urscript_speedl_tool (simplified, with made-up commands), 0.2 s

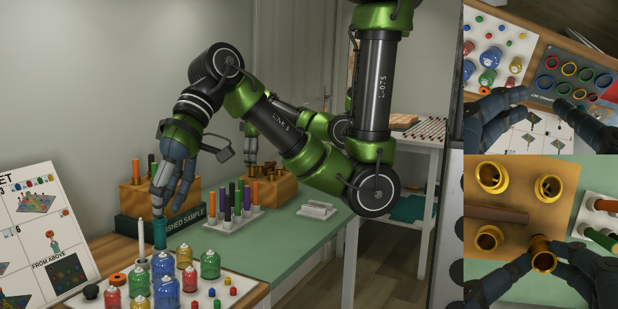R 69 415 1529, -3 99 -11, -24 -11 -97, 13, tips 0 -14 143, 12 16 146, -12 15 146. L -108 269 726, -28 96 3, -29 -5 -95, 25, tips 0 21 145, 12 -21 146, -12 -20 146. Base. Camera 554, 0 25 97, 100 0 0

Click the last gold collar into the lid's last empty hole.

right: speedl(in_tool([0.000, -0.003, 0.022, 0.00, 0.00, 0.00]), a=5)
right: rq_move(255)
right: set_thumb([0.000, 0.000, 0.000])
right: set_index([0.000, 0.000, 0.000])
right: set_middle([0.000, 0.000, 0.000])
left: speedl(in_tool([0.000, 0.000, 0.000, 0.00, 0.00, 0.00]), a=5)
left: rq_move(205)
left: set_thumb([0.000, 0.000, 0.000])
left: set_index([0.000, 0.000, 0.000])
left: set_middle([0.000, 0.000, 0.000])
set_base([0.000, 0.000, 0.00])
